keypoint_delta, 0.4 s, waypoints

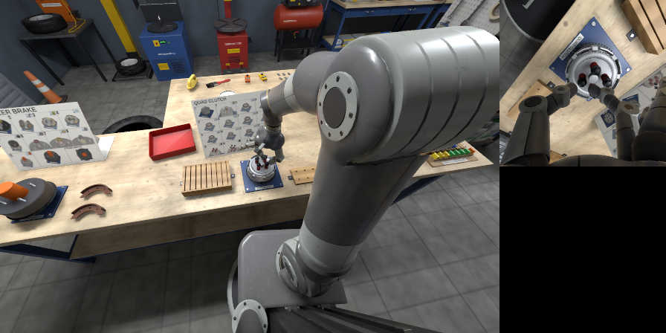R 78 594 463, 0 100 0, -80 0 60, 18, tips 0 -21 176, 30 125 157, 0 20 178, -30 123 158. Camera 745, 0 82 58, 100 0 0

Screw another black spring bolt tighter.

R499500499509500529495501471t500500500i500500500m500500500r500502499
